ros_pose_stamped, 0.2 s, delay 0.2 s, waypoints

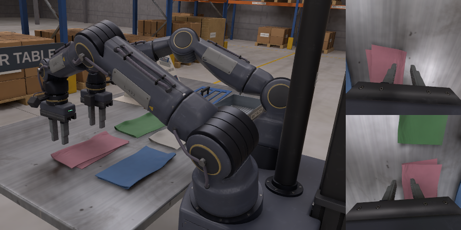R 652 -44 62, 0 0 -100, -100 -4 0, 36. L 644 127 60, -1 0 -100, 100 3 -1, 36. Base. Camera -159 743 491, 50 -80 -33, -84 -54 5
right_pose: {position: {x: 0.6517, y: -0.0436, z: 0.0615}, orientation: {x: 0.721, y: -0.693, z: 0.000, w: 0.002}}
right_gripper: {position: 0.0358}
left_pose: {position: {x: 0.6441, y: 0.1269, z: 0.0605}, orientation: {x: -0.695, y: -0.719, z: 0.003, w: 0.001}}
left_gripper: {position: 0.0357}
base: {forward: 0.0000, left: 0.0000, turn_left: 0.000}

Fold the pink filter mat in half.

right_pose: {position: {x: 0.6403, y: -0.0448, z: 0.0668}, orientation: {x: 0.677, y: -0.736, z: 0.001, w: 0.001}}
left_pose: {position: {x: 0.6390, y: 0.1295, z: 0.0635}, orientation: {x: -0.695, y: -0.719, z: 0.003, w: 0.001}}
base: {forward: 0.0000, left: -0.0001, turn_left: 0.000}
